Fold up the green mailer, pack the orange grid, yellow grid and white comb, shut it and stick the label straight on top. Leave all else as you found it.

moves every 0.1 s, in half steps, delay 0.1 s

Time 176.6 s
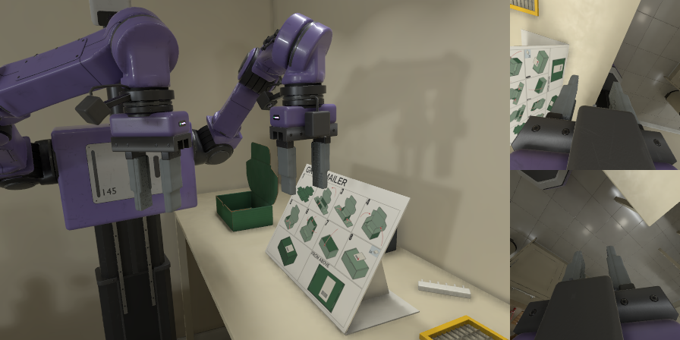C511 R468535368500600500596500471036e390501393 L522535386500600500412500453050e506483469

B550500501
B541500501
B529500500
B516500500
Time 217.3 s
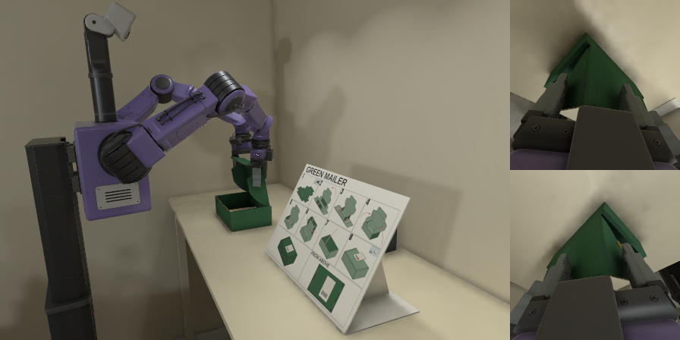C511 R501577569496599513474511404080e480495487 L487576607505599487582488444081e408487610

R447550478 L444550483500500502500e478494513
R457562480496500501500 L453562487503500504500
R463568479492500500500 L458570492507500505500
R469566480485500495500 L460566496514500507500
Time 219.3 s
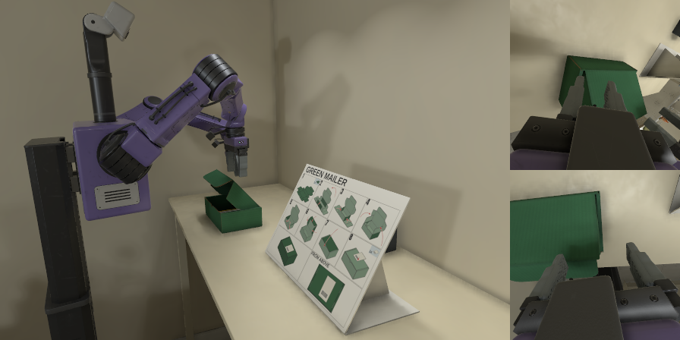C511 R482564558500600501549501413093e477485477 L482579623524580445541440431026e391507635

R483494518500452500500 L522498540473524475500
R482496520500452500500 L516498527480516482500
R480500522500452500500 L509500515490508490500
R478500525500452500500
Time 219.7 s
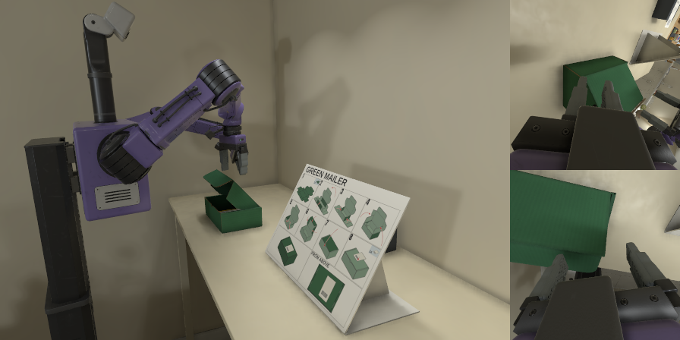C511 R479563561500600500572500430093e478488478 L485578629526568431524426437026e396518636

R478502525500452500500 L500498498
R478502525500452500500e507522523
R478502525500452500500e507522523
R479502527500450498500e507522523
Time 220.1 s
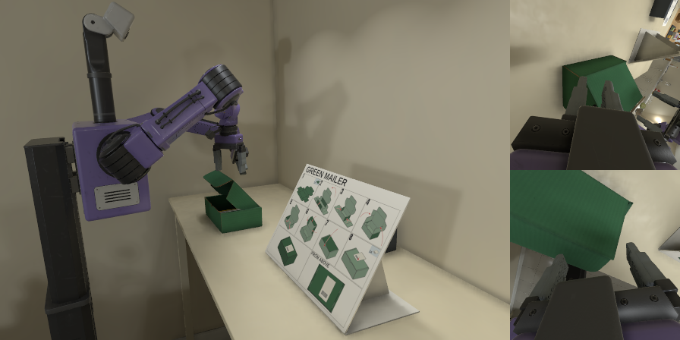C511 R475564565500600500588500453093e479491482 L485578629526567430523426437026e397519635

R479502527500452498500
R478502525500452500500
R478502525500452500500
R478502525500452500500
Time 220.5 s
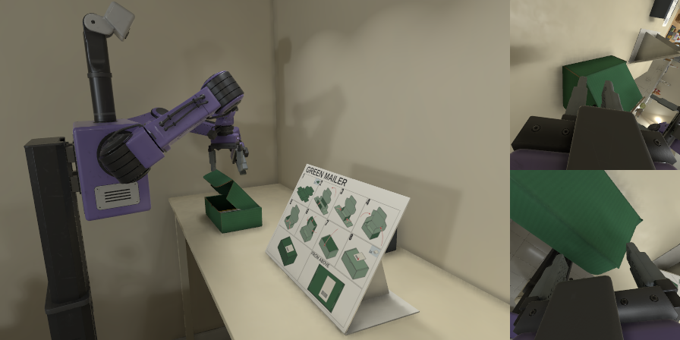C511 R472564570500600500598500481093e480495487 L485578629526567430523426437026e397519635

R481502526500452500500e503524524
R479502527500452500500e503526524
R479502527500452500500
R478502525502452500500
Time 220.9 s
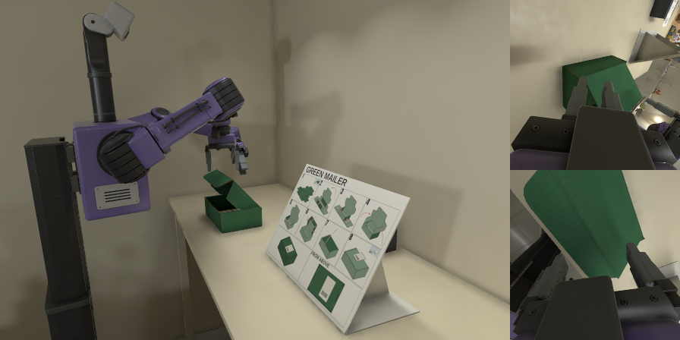C511 R468564574500600500600500509093e480498491 L485578629526567430523426437026e397519635

R480502522502454500500
R487500517500466500500
R494500509
hold
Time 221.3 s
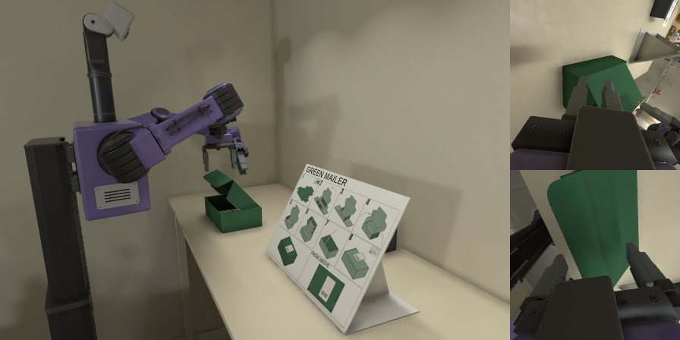C511 R465565578501600500594500533093e479501495 L485578629526567430523426437026e397519635

hold
hold
R500514500496500511500
R502528502493498524500
R503540504490496533500e513554516
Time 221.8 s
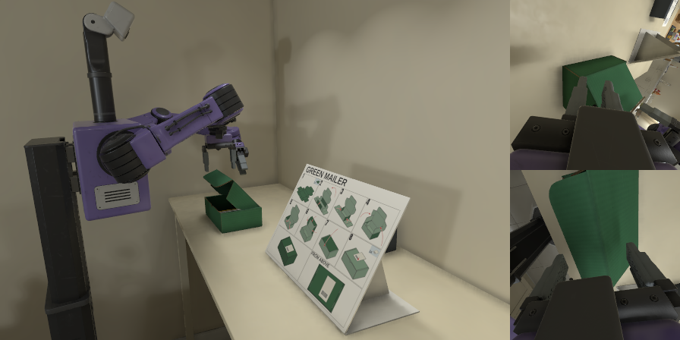C511 R465565578499600499594501534093e479502496 L485578629526567430523426437026e397519635

R505542503488496533500e512558518
R505546503492496522500
R504544501
R502534500
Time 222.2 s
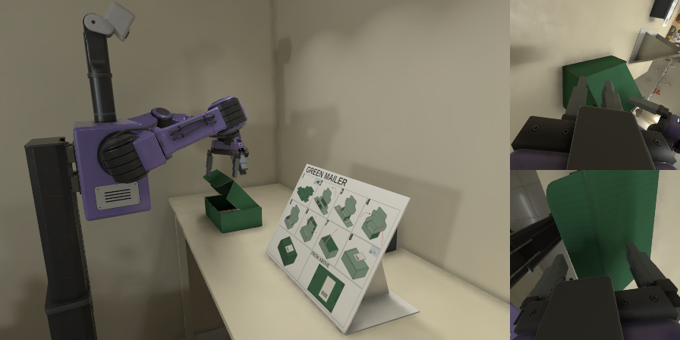C511 R466572579482598493591520536093e481511499 L485578629526567430523426437026e397519635

hold
hold
R500500500502500498488
R500500500
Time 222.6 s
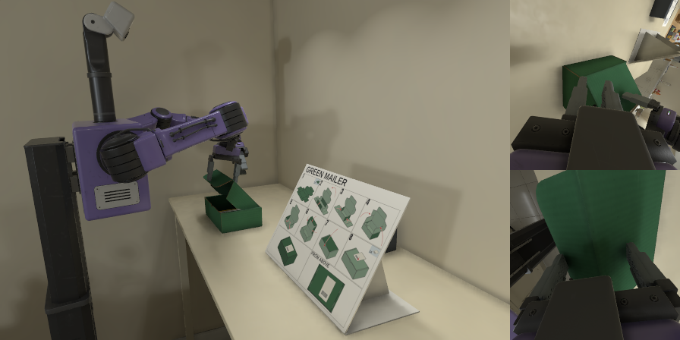C511 R466576579481598492591521536093e482513499 L485578629526567430523426437026e397519635

hold
R500500500500500500500
R500502500500500498500
R500506500505500487500
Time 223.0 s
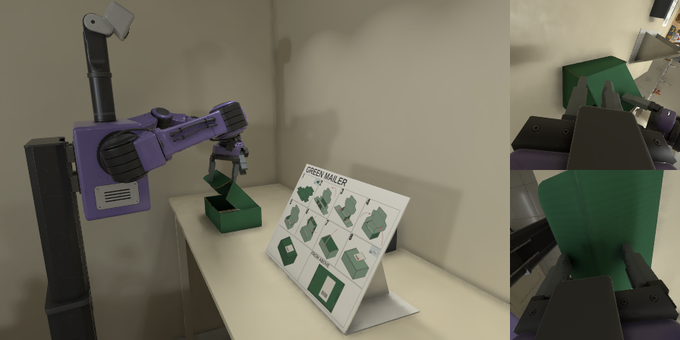C511 R466576579482598493591520536081e482513499 L485578629526567430523426437026e397519635

R502514500511500473494
R500520498515500462500e501478485
R498524498516500460495
R498524498516500458500
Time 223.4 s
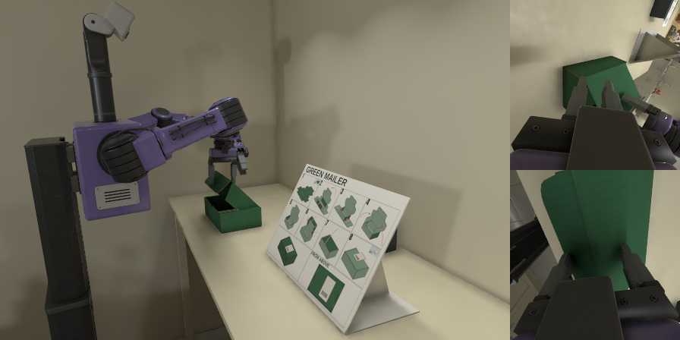C511 R466579579497600499593503537070e482510498 L485578629526567430523426437026e397519635

R498524498516500460492
R496526499516500460494
R496528499515500462492e484478509
R496530499513500465493
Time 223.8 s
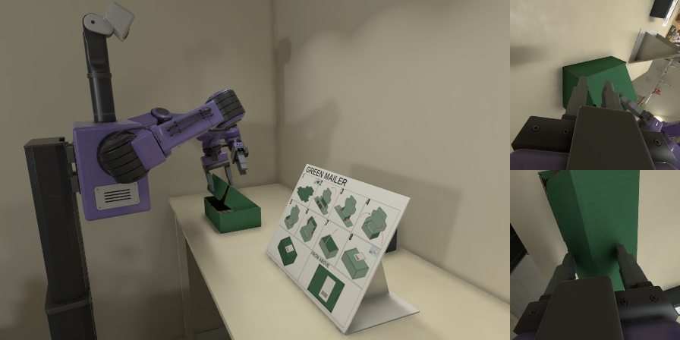C511 R465583578520598508591478536064e480506497 L485578629526567430523426437026e397519635

R498530498512500467490
R493530497509500476490
R491528496
R489526494
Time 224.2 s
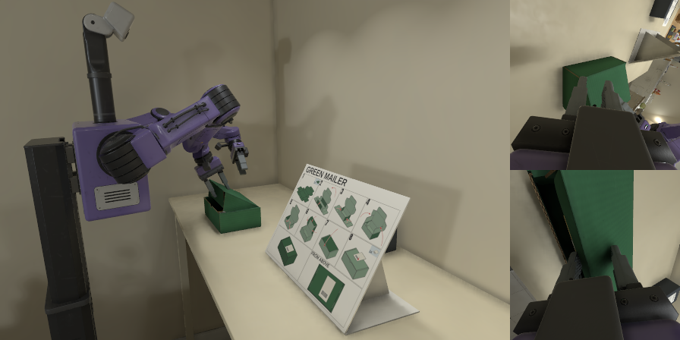C511 R465587578538591515585459534048e477502500 L485578629526567430523426437026e397519635

R491524496
R493518495
R497510496498500502500
R500504498498500502503
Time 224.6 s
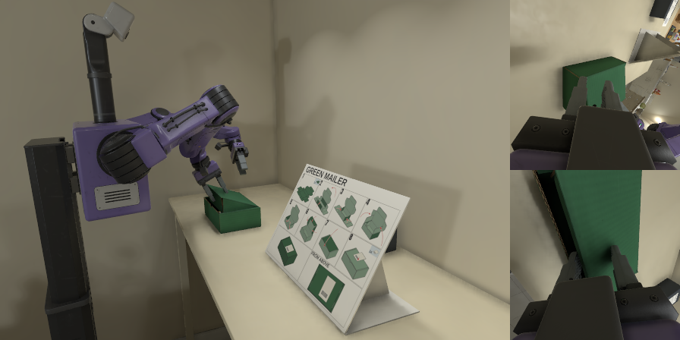C511 R463591578539591516584458533048e475503502 L485578629526567430523426437026e397519635

hold
hold
R502502500500500500497
hold
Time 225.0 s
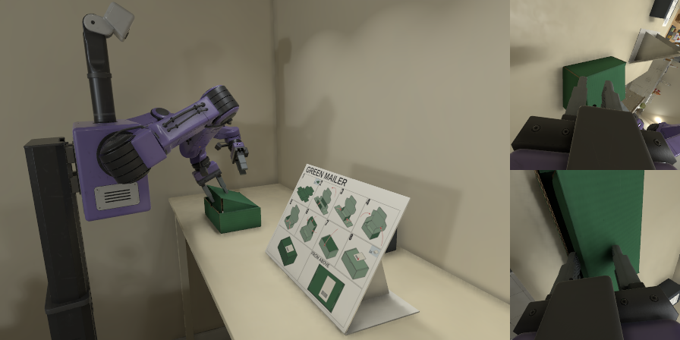C511 R463591577538591515585459534052e476503502 L485578629526567430523426437026e397519635

R500502500500500500496
hold
hold
R489508494496500511521e511516496
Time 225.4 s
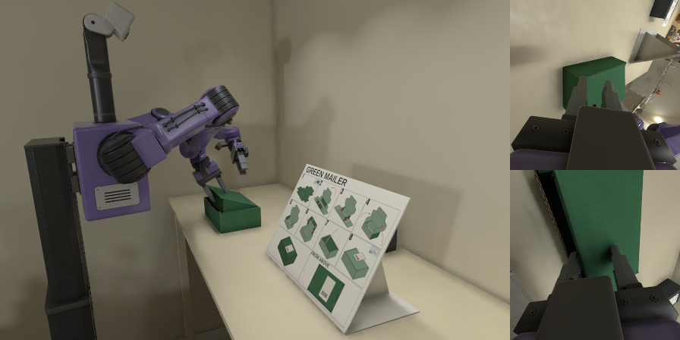C511 R463591577539591516584458534048e475503502 L485578629526567430523426437026e397519635

R478514490492500520540
R471518487489500527500
R471520487489500527503
R476530491
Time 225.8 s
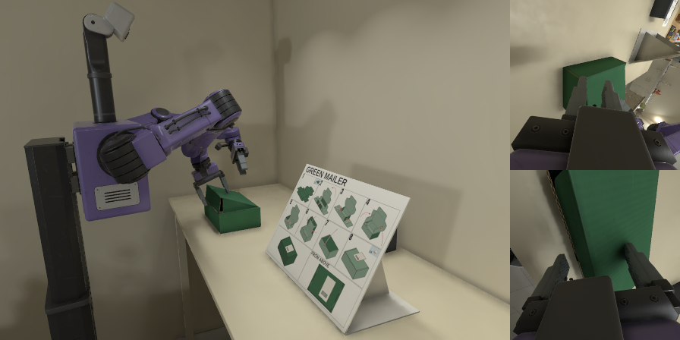C511 R460593576529595512588469535092e477506501 L485578629526567430523426437026e397519635

R482536493496500511500
R487540495
R489538496e504526509
R491528498
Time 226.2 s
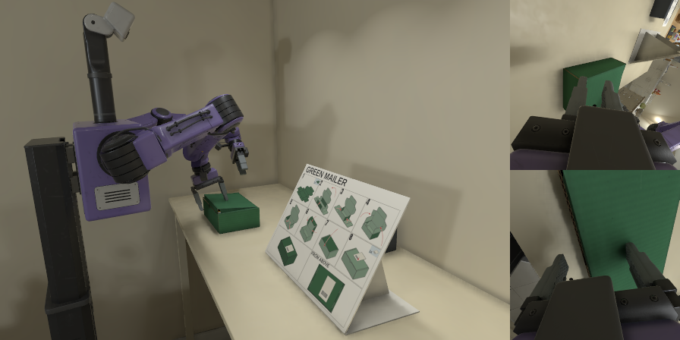C511 R457599575523597509590475536091e478509502 L485578629526567430523426437026e397519635

R496512499
R498474498
R500440500
R502412502500500500503e498456478
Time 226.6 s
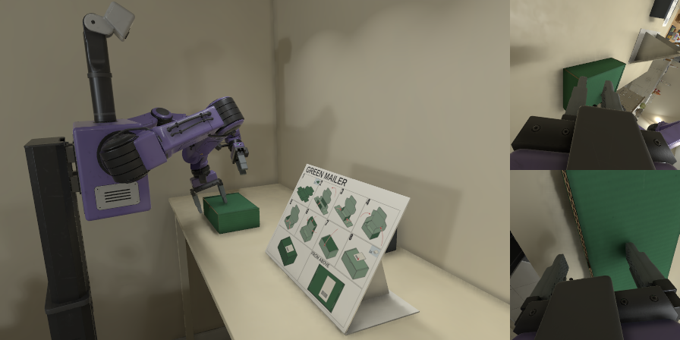C511 R456599575523597509590476536091e479511502 L485578629526567430523426437026e397519635

R502408500e497458476
R502434498
hold
R500490500
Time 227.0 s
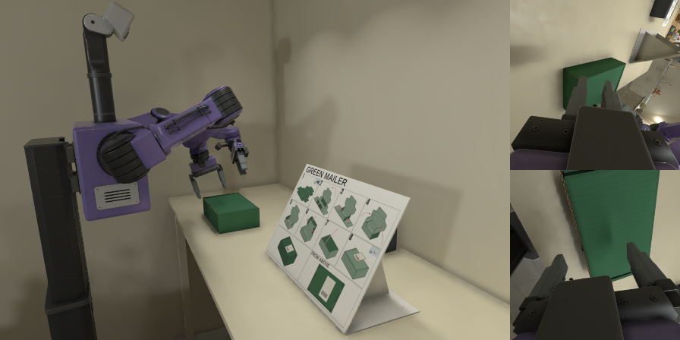C511 R457585575523597509590475536094e478504499 L485578629526567430523426437026e397519635

hold
hold
hold
hold
hold
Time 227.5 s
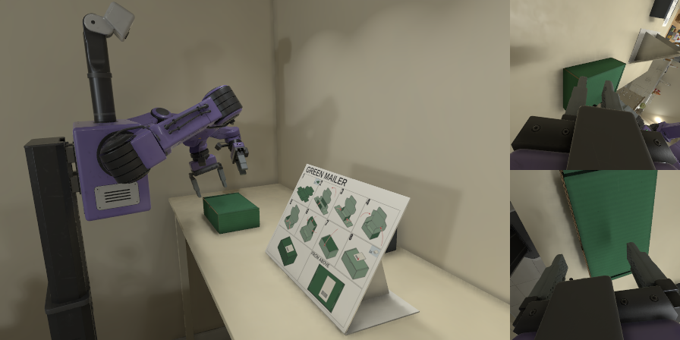C511 R457585575523597509590475536094e478503498 L485578629526567430523426437026e397519635

B502500496
B507500484
B514500468
L508502498 B522499452
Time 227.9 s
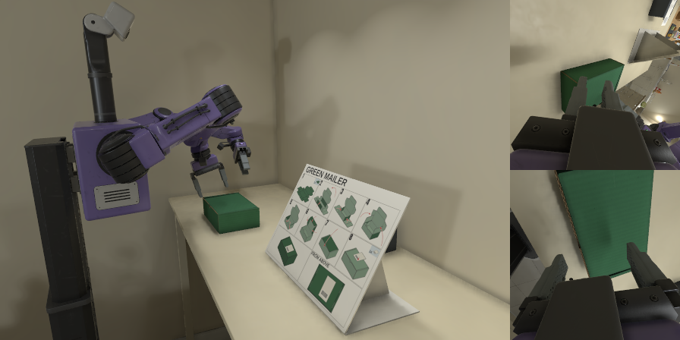C511 R459584573523597508591475533094e479503497 L490578627524567430521426437026e400519636

R510502498 L511504496 B527499440
R509502496 B530498433
B531498432
L499498496 B530498435
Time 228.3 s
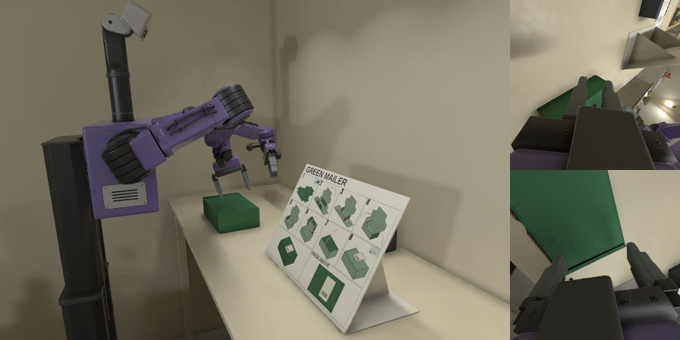C511 R482585562524597504596476516094e486503484 L522579609510567426509426434026e431519634

B526499443
B520499455
L495498503 B514499469
R495498503 B507500486
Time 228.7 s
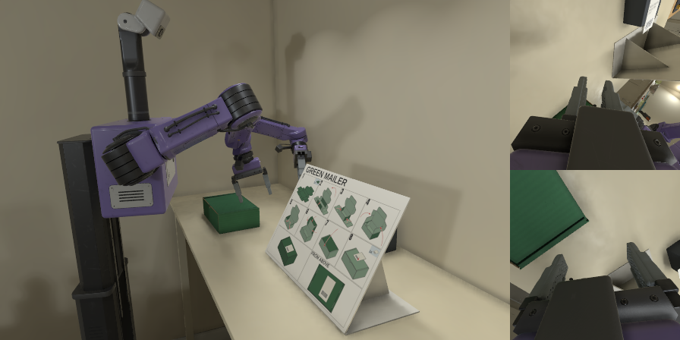C511 R499585548524597500597476501094e491503471 L546579588498567426499426433026e463519627

L493496505
L493496505
hold
hold
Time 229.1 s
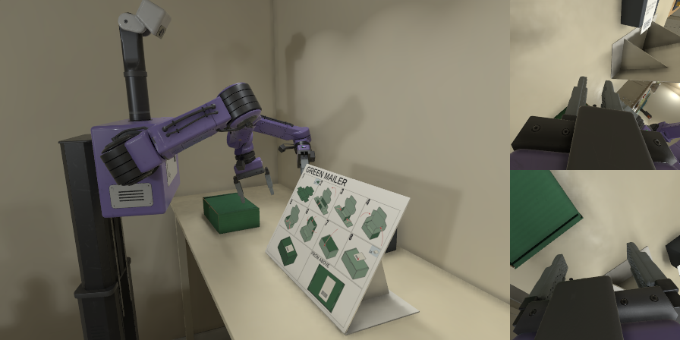C511 R500585548525597500597475500094e491503469 L546578588498567426498426433026e467519626

hold
hold
hold
hold
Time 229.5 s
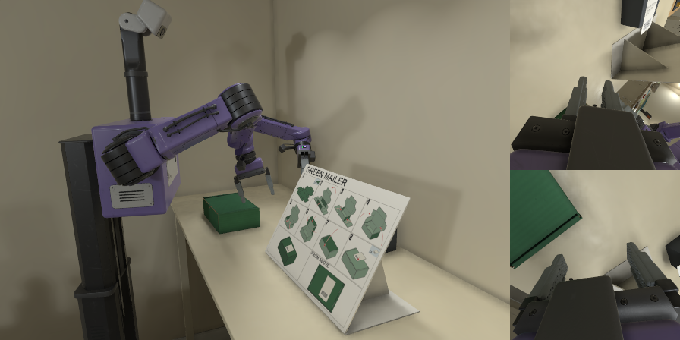C511 R500585548524597500597476500094e491503469 L547578587498567426498426433026e467519626

hold
hold
hold
L513498465489492498500
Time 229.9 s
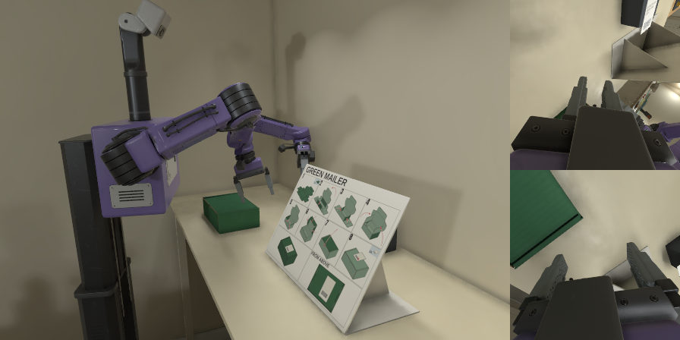C511 R500585548524597500597476500094e491503469 L547578587498567426498426433026e467519626

L525496430476484495500
L533496402468478494500
L536494395466474493500
L535496389464474493500
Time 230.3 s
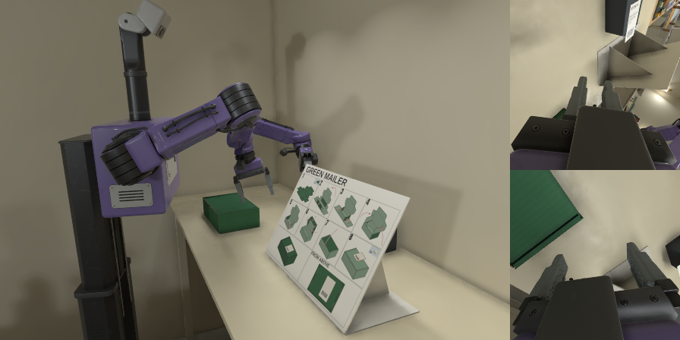C511 R500585548525597500597475500094e491503469 L551578576506557418501418443026e468520626

L531500388464474493500
L525504383466474493500
L521510380466474493500
L512518377468476494500
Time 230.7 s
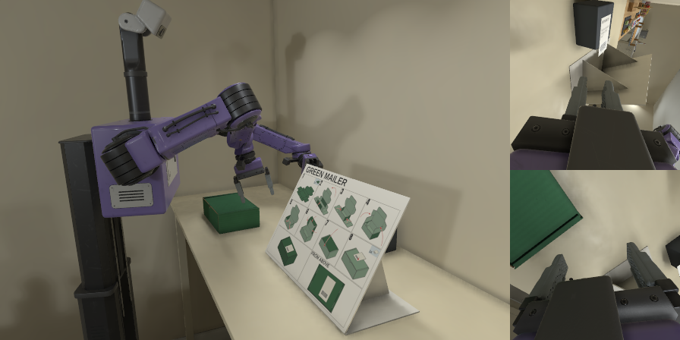C511 R500585548525597500597475500094e491503469 L556578557521539410505408461026e469525625

L504526379470478494500
L498530380474480493500
L493532381475480495500
L491534382476480495500
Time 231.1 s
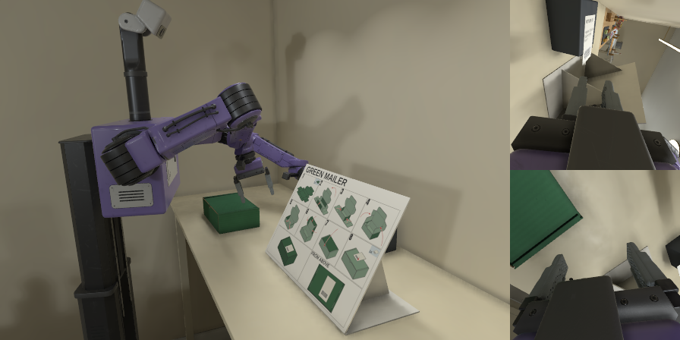C511 R500585548524597500597476500094e491503469 L557582536533523408505403478026e471534623

L490534388477482496500
L493524422
L494514458491494498500
hold
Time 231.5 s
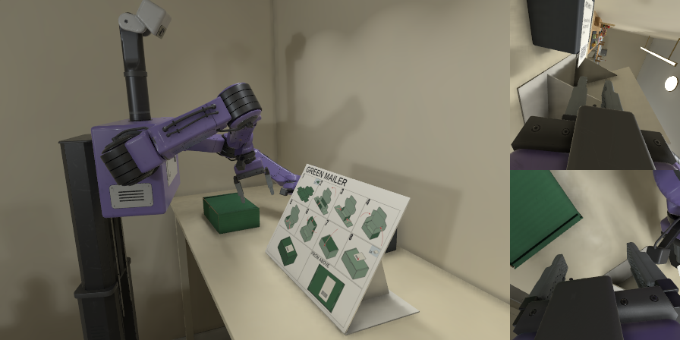C511 R500585548524597500597476500094e491503469 L556587520541512410505401489026e473547618

hold
L500500500
hold
L505514487
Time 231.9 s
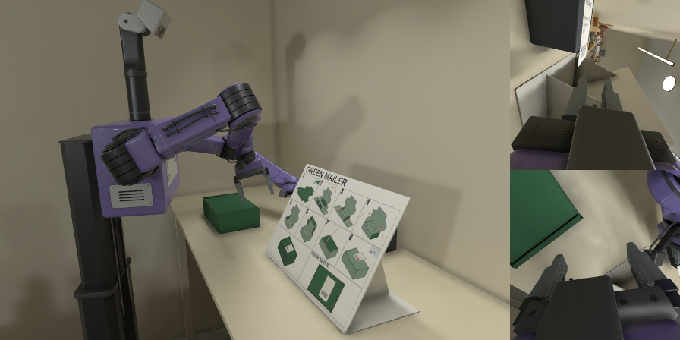C511 R500585548525597500597475500094e491503469 L556588519542511410504401490026e473549617

L516542466
L522556449
L527548444
L528528445
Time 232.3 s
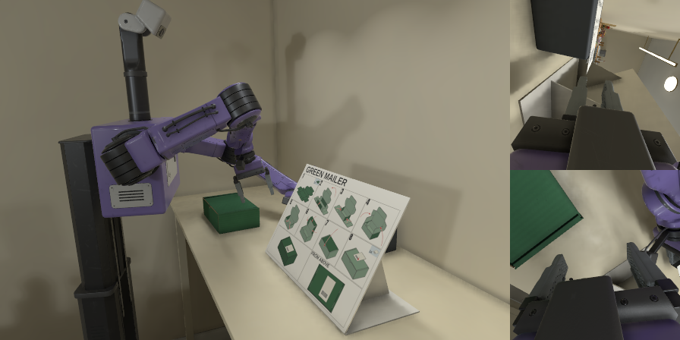C511 R500585548525597500597475500094e491503469 L558594513541511410504401490026e475553612

L527514450
L519506462
L512504477
hold
